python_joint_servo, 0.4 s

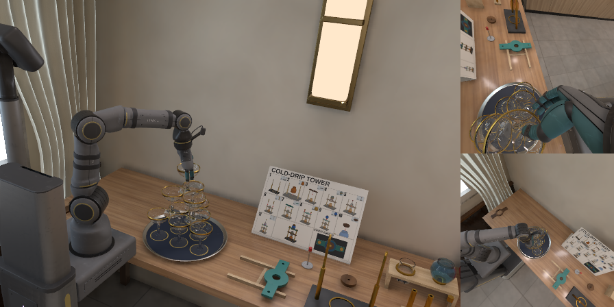R joints 65 -5 34 103 -3 76 115, 382 -184 318, 53 22 -82, -65 -52 -56, 33, tips 13 17 105, 18 63 105, 3 62 105. Torso joints 518. Base. Camera -781 -857 977, 84 37 -39, 43 -90 8
arm.servo_j([1.140, -0.091, 0.587, 1.797, -0.044, 1.320, 2.015])
arm.gripper.move(0.033)
arm.move_thumb(0.013, 0.017, 0.105)
arm.move_index(0.018, 0.063, 0.105)
arm.move_middle(0.003, 0.062, 0.105)
torso.move(0.518)
base.move(0.000, 0.000, 0.000)

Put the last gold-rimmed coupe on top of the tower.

arm.servo_j([1.195, -0.222, 0.520, 1.773, 0.029, 1.451, 1.886])
arm.gripper.move(0.081)
arm.move_thumb(0.013, -0.010, 0.104)
arm.move_index(0.018, 0.089, 0.105)
arm.move_middle(0.003, 0.090, 0.106)
